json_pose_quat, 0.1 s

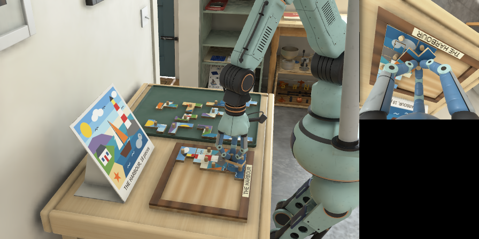R 228 334 80, 0 -1 -100, -9 100 -1, 7, tips 0 -12 146, 9 5 146, -10 6 146. Base. Camera 8 1284 729, 33 -81 -48, -93 -38 -1
{"arm": {"position": [0.228, 0.334, 0.080], "rotation": [0.001, -0.043, 0.999, -0.004], "gripper": 0.007, "thumb": [0.000, -0.012, 0.146], "index": [0.009, 0.005, 0.146], "middle": [-0.010, 0.006, 0.146]}, "base": [0.000, 0.000, 0.000]}

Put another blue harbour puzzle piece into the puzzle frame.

{"arm": {"position": [0.222, 0.373, 0.077], "rotation": [0.000, -0.165, 0.986, 0.000], "gripper": 0.000, "thumb": [0.000, -0.005, 0.142], "index": [-0.001, 0.000, 0.140], "middle": [-0.001, 0.000, 0.140]}}
